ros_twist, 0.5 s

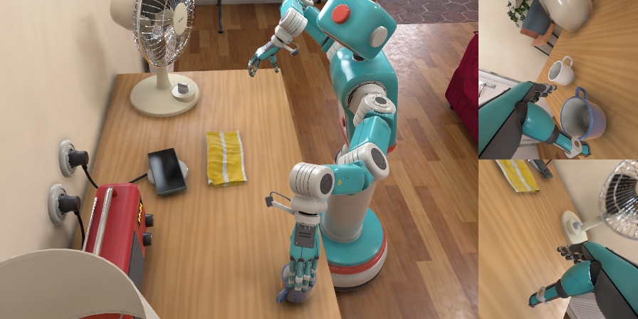R 325 -100 834, 0 0 -100, 99 17 0, 63, tips 10 -8 81, 14 68 83, 2 70 83, -8 70 80, -18 67 69. L 339 548 843, 1 7 -100, -23 -97 -7, 63, tips 10 14 78, 14 -74 80, 2 -77 79, -8 -78 76, -19 -75 63. Camera 466 927 1507, -5 -70 -71, -100 6 0

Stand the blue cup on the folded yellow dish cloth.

right_twist: {linear: {x: 0.000, y: 0.000, z: 0.000}, angular: {x: 0.00, y: 0.00, z: 0.00}}
right_gripper: {position: 0.063}
right_thumb: {thumb_x: 0.000, thumb_y: 0.000, thumb_z: 0.000}
right_index: {index_x: 0.000, index_y: 0.000, index_z: 0.000}
right_middle: {middle_x: 0.000, middle_y: 0.000, middle_z: 0.000}
right_ring: {ring_x: 0.000, ring_y: 0.000, ring_z: 0.000}
right_little: {little_x: 0.000, little_y: 0.000, little_z: 0.000}
left_twist: {linear: {x: -0.007, y: 0.016, z: 0.004}, angular: {x: 0.02, y: -0.01, z: 0.07}}
left_gripper: {position: 0.063}
left_thumb: {thumb_x: 0.000, thumb_y: 0.000, thumb_z: 0.000}
left_index: {index_x: 0.000, index_y: -0.002, index_z: -0.002}
left_middle: {middle_x: 0.000, middle_y: 0.000, middle_z: 0.000}
left_ring: {ring_x: 0.000, ring_y: 0.000, ring_z: 0.000}
left_little: {little_x: 0.000, little_y: 0.000, little_z: 0.000}
